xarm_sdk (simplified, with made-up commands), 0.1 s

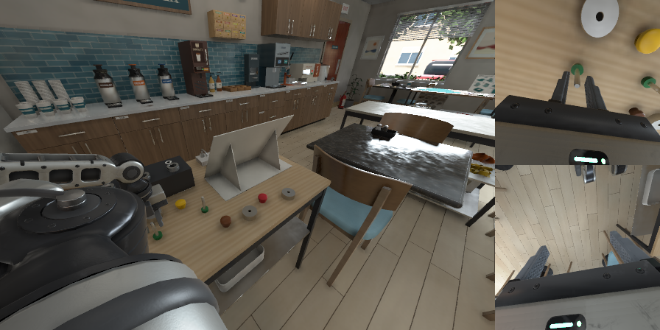R 311 -256 445, 0 0 -100, 0 100 0, 110. L 105 498 57, 0 0 -100, 100 -6 0, 28. Base. Head 48 32. Camera 100 66 480, 57 63 -54, 74 -67 0
right.set_servo_cartesian([311.4, -256.4, 445.0, 180.0, 0.0, -180.0])
right.set_gripper_position(850)
left.set_servo_cartesian([105.3, 498.3, 56.7, -179.9, 0.0, 86.6])
left.set_gripper_position(219)
base.move(0.0, 0.0, 0.0)
head.move(47.9, 32.4)

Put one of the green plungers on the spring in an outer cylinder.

left.set_servo_cartesian([105.3, 498.2, 56.6, -179.9, 0.0, 86.5])
left.set_gripper_position(3)
base.move(-0.2, 0.0, 0.0)
head.move(47.7, 32.4)
